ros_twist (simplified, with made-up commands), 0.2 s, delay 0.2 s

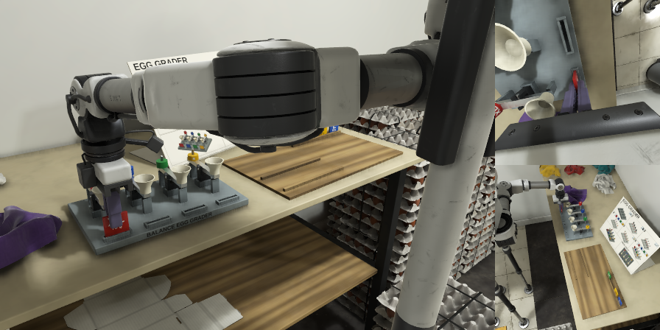R 503 484 56, 0 0 -100, -98 -20 0, 4. Base. Camera -153 518 423, 84 -38 -39, -41 -91 1

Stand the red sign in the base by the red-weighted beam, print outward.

twist: {linear: {x: 0.000, y: -0.001, z: -0.011}, angular: {x: 0.00, y: 0.00, z: 0.00}}
gripper: {position: 0.000}
cmd_vel: {linear: {x: 0.000, y: 0.000}, angular: {z: 0.00}}
